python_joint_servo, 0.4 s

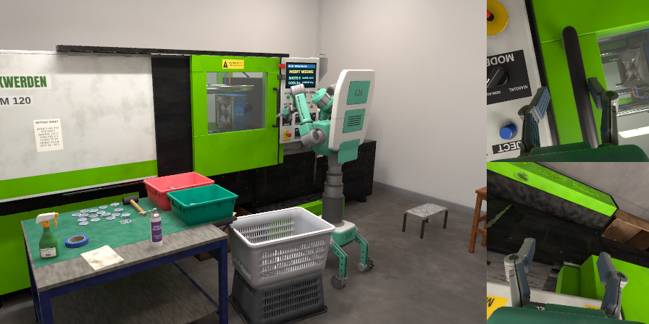R joints 154 -9 -6 132 -86 11 89, 447 -297 919, 38 0 -93, 0 100 0, 90. L joints 154 -7 45 96 -95 -43 103, 599 -18 1190, 89 -3 -45, 4 100 0, 60. Torso joints 256. Base. Camera -1581 2341 1548, 73 -65 -23, -66 -75 0
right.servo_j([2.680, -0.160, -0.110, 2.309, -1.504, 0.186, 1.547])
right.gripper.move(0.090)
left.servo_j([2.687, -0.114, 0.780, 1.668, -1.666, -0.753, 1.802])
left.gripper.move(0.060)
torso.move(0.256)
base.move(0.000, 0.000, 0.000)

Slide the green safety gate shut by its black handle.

right.servo_j([2.678, -0.159, -0.109, 2.305, -1.513, 0.184, 1.556])
left.servo_j([2.778, -0.051, 0.870, 1.778, -1.626, -0.818, 1.793])
base.move(0.000, 0.000, -0.001)
